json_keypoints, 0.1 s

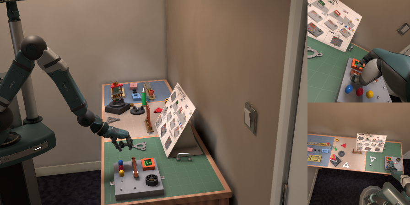R 321 440 111, -3 27 -96, 72 68 17, 17, tips 15 24 124, 15 70 125, 6 43 74. Base. Camera 1480 -304 867, -73 58 -36, 64 77 -4
{"arm": {"points": [323.7, 407.4, 226.3, 307.3, 427.2, 107.7, 333.8, 452.4, 114.0], "thumb": [15.0, 24.1, 124.0], "index": [15.4, 69.6, 125.3], "middle": [6.1, 42.9, 73.6]}, "base": [0.0, 0.0, 0.000]}

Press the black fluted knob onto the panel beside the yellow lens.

{"arm": {"points": [299.3, 429.9, 227.4, 289.6, 442.4, 107.0, 311.9, 471.2, 113.9], "thumb": [15.7, 23.4, 124.0], "index": [15.3, 69.3, 125.2], "middle": [5.8, 43.4, 73.6]}}
